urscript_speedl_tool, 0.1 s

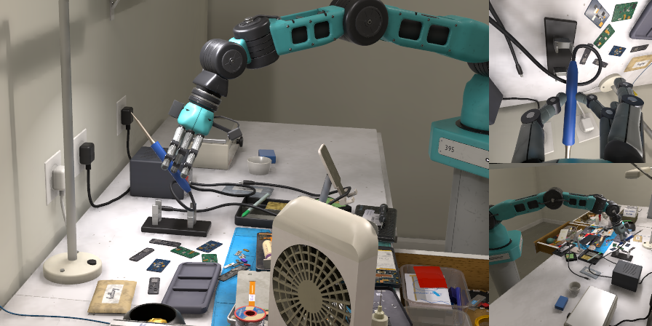R -118 479 1483, -38 89 -25, 8 -24 -97, 11, tips 0 -13 121, 19 66 122, 0 13 122, -19 66 121. Camera 1369, 1 30 95, 100 -3 0

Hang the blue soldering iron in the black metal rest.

speedl(in_tool([0.052, 0.015, -0.016, -0.03, 0.27, -0.36]), a=5)
rq_move(255)
set_thumb([0.000, 0.000, 0.000])
set_index([0.000, 0.000, 0.000])
set_middle([0.000, 0.000, 0.000])
set_ring([0.000, 0.000, 0.000])
